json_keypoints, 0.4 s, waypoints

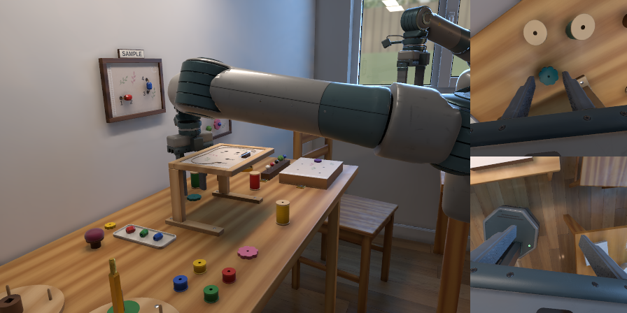R 364 -341 247, 0 0 -100, 0 -100 0, 128. L 734 271 33, 0 0 -100, -9 -100 0, 56. Base. Camera -62 858 380, 70 -67 -25, -70 -72 -3
{"right": {"points": [363.8, -340.9, 366.5, 363.6, -266.9, 246.5, 363.5, -414.9, 246.5]}, "left": {"points": [733.9, 271.7, 153.5, 730.2, 233.7, 33.5, 737.1, 309.3, 33.4]}, "base": [0.0, 0.0, 0.000]}

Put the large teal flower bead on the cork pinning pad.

{"right": {"points": [363.3, -341.0, 366.6, 363.3, -267.0, 246.6, 363.2, -415.0, 246.7]}, "left": {"points": [734.0, 271.9, 134.5, 730.6, 234.0, 14.6, 737.4, 309.6, 14.5]}, "base": [-0.2, 0.1, 0.000]}
